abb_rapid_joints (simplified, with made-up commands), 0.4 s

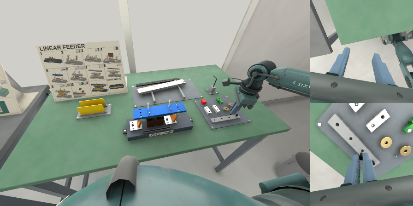R joints 83 81 -93 101 -93 81 -42, 400 -450 68, 0 0 -100, 88 -47 0, 8. L joints 122 89 -101 118 100 -108 4, 329 413 233, 1 0 -100, -43 -90 -1, 45. Torso joints 379. Base. Head -11 45. Camera 109 -16 489, 69 -14 -71, -19 -98 0
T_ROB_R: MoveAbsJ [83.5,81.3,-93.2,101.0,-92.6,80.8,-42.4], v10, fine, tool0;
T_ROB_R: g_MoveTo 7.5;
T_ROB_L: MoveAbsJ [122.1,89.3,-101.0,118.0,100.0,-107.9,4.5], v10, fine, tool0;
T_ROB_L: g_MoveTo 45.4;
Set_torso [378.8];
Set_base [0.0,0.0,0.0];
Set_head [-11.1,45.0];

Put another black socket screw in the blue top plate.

T_ROB_R: MoveAbsJ [88.9,77.7,-91.1,106.4,-90.5,88.5,-55.1], v200, fine, tool0;
T_ROB_R: g_MoveTo 0.0;
T_ROB_L: MoveAbsJ [121.9,89.5,-101.1,118.1,99.8,-107.6,4.4], v10, fine, tool0;
Set_torso [380.8];
Set_base [0.1,0.0,0.0];
